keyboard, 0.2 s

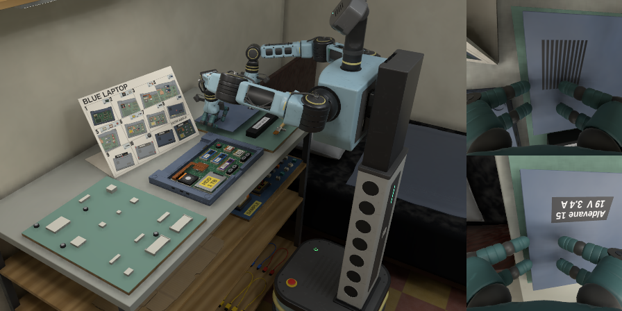R 69 889 1896, -8 99 -13, -51 -16 -84, 34, tips 19 -26 110, 19 25 109, -19 25 109, -19 -25 109. L -74 891 1657, 8 99 14, 52 -16 84, 34, tips 19 25 110, 19 -25 110, -19 -25 110, -19 25 110. Base. Camera 1740, 0 53 85, 100 0 0

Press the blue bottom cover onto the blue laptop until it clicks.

R> a2 s3 L> d1 w3 x1
